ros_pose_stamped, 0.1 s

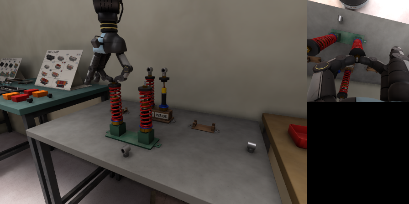R 655 129 236, 1 0 -100, -5 100 0, 9, tips 0 -19 159, 30 103 173, 0 13 161, -30 104 172. Camera 141 -244 343, 89 35 -30, 37 -93 0
pose: {position: {x: 0.6550, y: 0.1289, z: 0.2361}, orientation: {x: -0.024, y: 1.000, z: -0.002, w: 0.003}}
gripper: {position: 0.0090}
thumb: {thumb_x: 0.0000, thumb_y: -0.0191, thumb_z: 0.1585}
index: {index_x: 0.0303, index_y: 0.1034, index_z: 0.1731}
middle: {middle_x: 0.0000, middle_y: 0.0132, middle_z: 0.1608}
ring: {ring_x: -0.0303, ring_y: 0.1039, ring_z: 0.1723}

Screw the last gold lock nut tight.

pose: {position: {x: 0.6557, y: 0.1295, z: 0.2350}, orientation: {x: 0.181, y: 0.983, z: -0.002, w: 0.002}}
gripper: {position: 0.0000}
thumb: {thumb_x: 0.0000, thumb_y: -0.0073, thumb_z: 0.1522}
index: {index_x: 0.0303, index_y: 0.1085, index_z: 0.1696}
middle: {middle_x: 0.0000, middle_y: -0.0038, middle_z: 0.1504}
ring: {ring_x: -0.0303, ring_y: 0.0988, ring_z: 0.1743}
